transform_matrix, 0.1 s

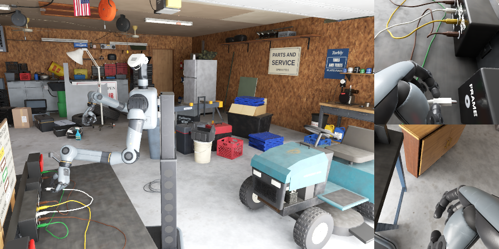R 470 -256 1126, -41 21 -89, 91 -1 -42, 11, tips 17 27 107, 26 65 109, 6 44 75, -13 40 67. L 526 394 913, 64 7 -76, 58 -69 44, 0, tips 16 -33 108, 25 -55 109, 6 -45 64, -14 -43 56. Base. Camera -85 1728 1597, -9 -97 -24, -100 9 1
right matrix: 0.097 0.905 -0.414 0.470 0.977 -0.008 0.211 -0.256 0.188 -0.425 -0.886 1.126; gripper: 0.011; thumb: 0.017 0.027 0.107; index: 0.026 0.065 0.109; middle: 0.006 0.044 0.075; ring: -0.013 0.040 0.067
left matrix: 0.493 0.584 0.645 0.526 0.725 -0.685 0.066 0.394 0.480 0.435 -0.761 0.913; gripper: 0.000; thumb: 0.016 -0.033 0.108; index: 0.025 -0.055 0.109; middle: 0.006 -0.045 0.064; ring: -0.014 -0.043 0.056
base: 0.000 0.000 0.000

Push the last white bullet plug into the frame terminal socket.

right matrix: 0.097 0.905 -0.414 0.471 0.977 -0.008 0.211 -0.256 0.188 -0.425 -0.885 1.126; thumb: 0.016 0.027 0.107; ring: -0.013 0.040 0.066
left matrix: 0.494 0.583 0.645 0.528 0.725 -0.686 0.065 0.396 0.480 0.435 -0.762 0.913; thumb: 0.018 -0.039 0.106; index: 0.024 -0.050 0.106; middle: 0.006 -0.044 0.064; ring: -0.013 -0.042 0.056
